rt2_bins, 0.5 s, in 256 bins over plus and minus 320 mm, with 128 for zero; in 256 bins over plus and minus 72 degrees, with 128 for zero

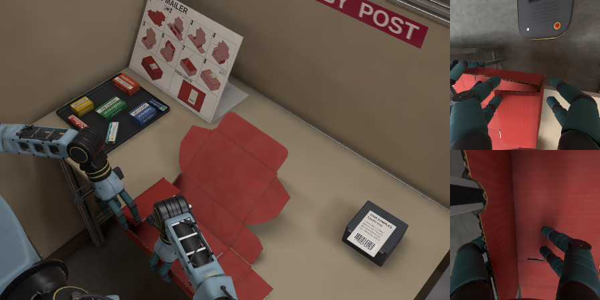R 371 -100 826, -9 1 -100, 99 -5 -9, 54, tips 19 -37 131, 19 33 131, -19 33 131, -19 -32 131. L 360 76 890, -1 -34 -94, 4 94 -34, 76, tips 18 46 131, 19 -46 131, -19 -48 131, -19 45 131. Base. Camera 44 -576 1919, 48 44 -76, 67 -74 0

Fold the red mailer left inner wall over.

0 128 121 154 132 127 128 126 128 127 128 128 131 128 128 131 128 128 124 129 128 128 128 128 128 128 81 128 128 128 128 128 128 128 129 128 128 128 128 128 128 128
